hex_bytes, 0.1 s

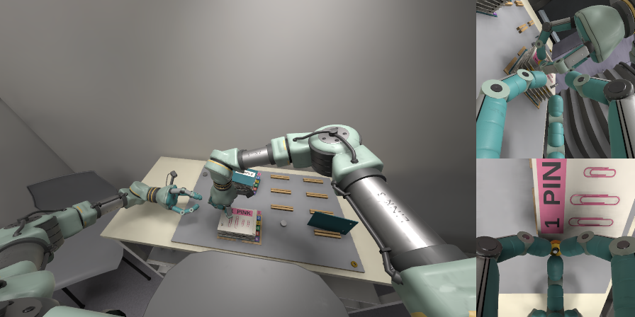R -48 553 327, 0 100 0, -62 0 -78, 11, tips 0 -14 133, 12 7 132, -12 6 132. L -157 520 344, 99 0 -14, 0 -100 0, 25, tips 0 21 147, 18 -10 146, -18 -10 146. Base. Camera 629, 0 67 75, 100 0 0

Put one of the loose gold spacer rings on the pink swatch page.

7F97F7822800800800FFF800800800800800800800800800800800800800800800D30800800800800800800800800800800800800
